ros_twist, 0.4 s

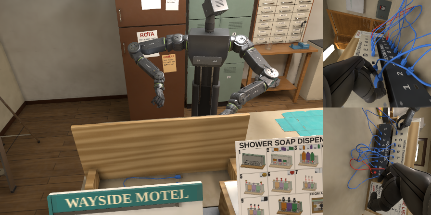R 473 -302 184, 56 -47 -68, 64 77 0, 16, tips 14 19 91, 14 59 91, 5 36 62, -8 34 56, -18 33 50. L 669 113 196, 65 8 -76, -35 91 -20, 5, tips 17 -26 91, 15 -48 92, 6 -37 53, -9 -36 46, -18 -35 42. Base. Camera 1737 30 1019, -82 -19 -54, -20 98 -4

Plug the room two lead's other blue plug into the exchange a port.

right_twist: {linear: {x: 0.000, y: 0.000, z: 0.000}, angular: {x: 0.00, y: 0.00, z: 0.00}}
right_gripper: {position: 0.016}
right_thumb: {thumb_x: 0.000, thumb_y: 0.000, thumb_z: 0.000}
right_index: {index_x: 0.000, index_y: 0.000, index_z: 0.000}
right_middle: {middle_x: 0.000, middle_y: 0.000, middle_z: 0.000}
right_ring: {ring_x: 0.000, ring_y: 0.000, ring_z: 0.000}
right_little: {little_x: 0.000, little_y: 0.000, little_z: 0.000}
left_twist: {linear: {x: 0.006, y: -0.003, z: -0.004}, angular: {x: 0.13, y: 0.04, z: -0.19}}
left_gripper: {position: 0.000}
left_thumb: {thumb_x: -0.003, thumb_y: 0.001, thumb_z: -0.002}
left_index: {index_x: 0.001, index_y: 0.003, index_z: -0.002}
left_middle: {middle_x: 0.000, middle_y: 0.000, middle_z: 0.000}
left_ring: {ring_x: 0.000, ring_y: 0.000, ring_z: 0.000}
left_little: {little_x: 0.000, little_y: 0.000, little_z: 0.000}
cmd_vel: {linear: {x: 0.000, y: 0.000}, angular: {z: 0.000}}
